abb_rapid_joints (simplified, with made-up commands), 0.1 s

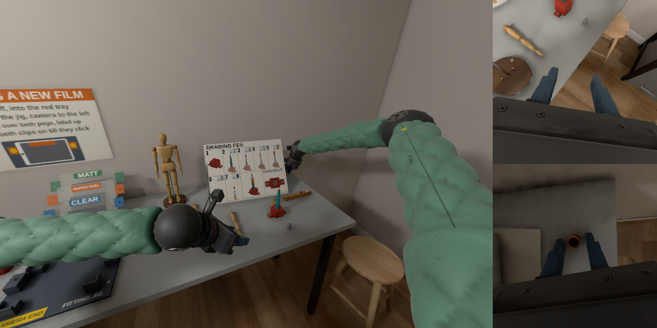R joints -64 128 32 66 125 -39 -7, 954 -695 38, 42 3 -91, 7 -100 0, 31. L joints 87 26 -88 136 -128 58 52, 504 -182 157, 28 -69 -67, -93 -37 0, 51. Torso joints 542. Camera 147 -44 554, 82 -39 -42, -42 -91 0
T_ROB_R: MoveAbsJ [-64.3,128.0,31.8,66.3,125.4,-39.2,-7.1], v10, fine, tool0;
T_ROB_R: g_MoveTo 31.0;
T_ROB_L: MoveAbsJ [86.6,26.0,-88.4,136.1,-128.3,58.4,51.6], v10, fine, tool0;
T_ROB_L: g_MoveTo 51.2;
Set_torso [541.5];

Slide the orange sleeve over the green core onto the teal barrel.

T_ROB_R: g_MoveTo 9.4;
